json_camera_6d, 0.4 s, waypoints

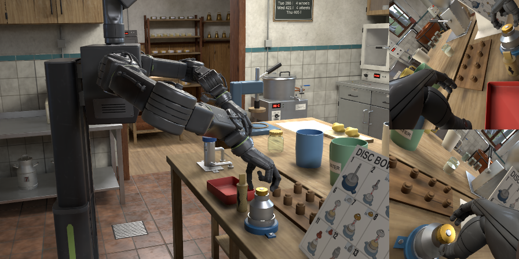R 187 158 1161, 2 97 23, 99 2 -17, 44, tips 13 11 105, 20 68 105, 6 67 106, -8 34 55, -18 33 49. L 144 16 1438, 2 97 23, -92 -7 39, 60, tips 13 -3 104, 20 -76 105, 6 -75 105, -9 -34 55, -18 -32 50. Base. Camera 546, -2 -97 -23
{"right": {"position": [0.187, 0.158, 1.161], "rotation": [0.166, -0.229, 0.959, 0.986, 0.018, -0.166], "gripper": 0.044, "thumb": [0.013, 0.011, 0.105], "index": [0.020, 0.068, 0.105], "middle": [0.006, 0.067, 0.106], "ring": [-0.008, 0.034, 0.055], "little": [-0.018, 0.033, 0.049]}, "left": {"position": [0.144, 0.016, 1.438], "rotation": [-0.399, 0.216, -0.891, -0.917, -0.071, 0.393], "gripper": 0.060, "thumb": [0.013, -0.003, 0.104], "index": [0.020, -0.076, 0.105], "middle": [0.006, -0.075, 0.105], "ring": [-0.009, -0.034, 0.055], "little": [-0.018, -0.032, 0.050]}, "base": [0.000, 0.000, 0.000]}

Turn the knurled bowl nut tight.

{"right": {"position": [0.193, 0.097, 1.123], "rotation": [0.165, -0.225, 0.960, 0.986, 0.025, -0.164], "gripper": 0.043, "thumb": [0.013, 0.011, 0.105], "index": [0.020, 0.067, 0.105], "middle": [0.006, 0.067, 0.106], "ring": [-0.008, 0.034, 0.056], "little": [-0.018, 0.033, 0.050]}, "left": {"position": [0.143, 0.016, 1.438], "rotation": [-0.399, 0.215, -0.891, -0.917, -0.070, 0.393], "gripper": 0.060, "thumb": [0.013, -0.003, 0.105], "index": [0.020, -0.076, 0.105], "middle": [0.006, -0.075, 0.105], "ring": [-0.009, -0.034, 0.055], "little": [-0.018, -0.032, 0.050]}, "base": [0.000, 0.000, 0.000]}
